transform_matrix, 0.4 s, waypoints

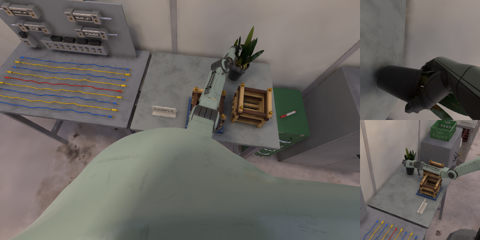R 744 -499 143, 1 -86 -52, 100 -2 5, 109, tips 25 0 150, 30 121 149, 5 135 145, -17 135 140. Base. Camera 91 -12 878, 43 -8 -90, -19 -98 0
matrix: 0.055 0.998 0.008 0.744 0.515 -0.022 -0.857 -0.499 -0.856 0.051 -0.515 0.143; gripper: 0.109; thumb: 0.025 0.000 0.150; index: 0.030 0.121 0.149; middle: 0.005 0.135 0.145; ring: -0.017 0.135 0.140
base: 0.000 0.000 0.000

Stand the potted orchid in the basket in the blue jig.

matrix: 0.019 0.997 0.078 0.730 0.517 0.057 -0.854 -0.484 -0.856 0.057 -0.514 0.220; gripper: 0.093; thumb: 0.025 0.020 0.152; index: 0.028 0.101 0.153; middle: 0.005 0.134 0.145
